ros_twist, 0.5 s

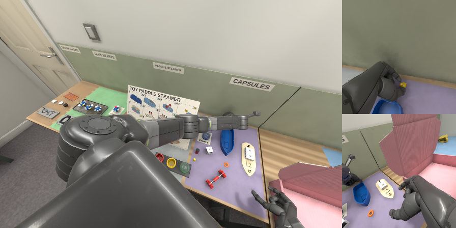R 351 -172 108, 42 63 -65, 83 -55 0, 40, tips 15 9 125, 15 84 125, 6 43 75, -10 40 66, -21 39 60. L 659 90 26, 32 -19 -93, -52 -85 0, 9, tips 15 -30 124, 15 -63 126, 6 -44 74, -9 -40 66, -22 -39 60. Base. Head 45 50. Camera 46 52 672, 46 45 -77, 70 -71 0

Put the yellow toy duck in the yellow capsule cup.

right_twist: {linear: {x: 0.000, y: 0.000, z: 0.000}, angular: {x: 0.00, y: 0.00, z: 0.00}}
right_gripper: {position: 0.041}
right_thumb: {thumb_x: 0.000, thumb_y: 0.000, thumb_z: 0.000}
right_index: {index_x: 0.000, index_y: 0.000, index_z: 0.000}
right_middle: {middle_x: 0.000, middle_y: 0.000, middle_z: 0.000}
right_ring: {ring_x: 0.000, ring_y: 0.000, ring_z: 0.000}
right_little: {little_x: 0.000, little_y: 0.000, little_z: 0.000}
left_twist: {linear: {x: 0.000, y: 0.000, z: 0.000}, angular: {x: 0.00, y: 0.00, z: 0.00}}
left_gripper: {position: 0.000}
left_thumb: {thumb_x: -0.001, thumb_y: -0.011, thumb_z: 0.000}
left_index: {index_x: 0.002, index_y: 0.014, index_z: 0.000}
left_middle: {middle_x: 0.000, middle_y: 0.000, middle_z: 0.000}
left_ring: {ring_x: 0.000, ring_y: 0.000, ring_z: 0.000}
left_little: {little_x: 0.000, little_y: 0.000, little_z: 0.000}
cmd_vel: {linear: {x: 0.000, y: 0.000}, angular: {z: 0.000}}
head: {pan: 0.00, tilt: 0.00}
